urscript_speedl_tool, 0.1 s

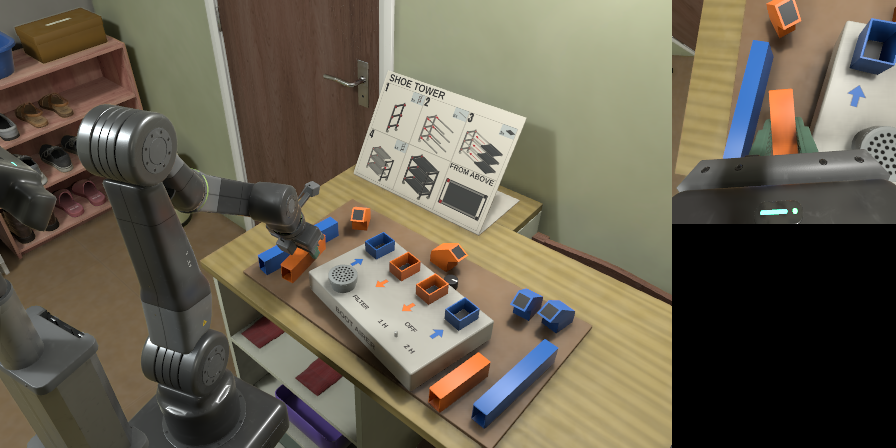R -104 872 1002, 20 89 41, 83 7 -55, 30. Base. Camera 956, -3 62 78, 100 5 0

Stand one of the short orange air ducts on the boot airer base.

speedl(in_tool([0.087, 0.059, -0.151, 0.00, 0.30, 1.61]), a=5)
rq_move(254)
set_base([0.000, 0.000, 0.00])
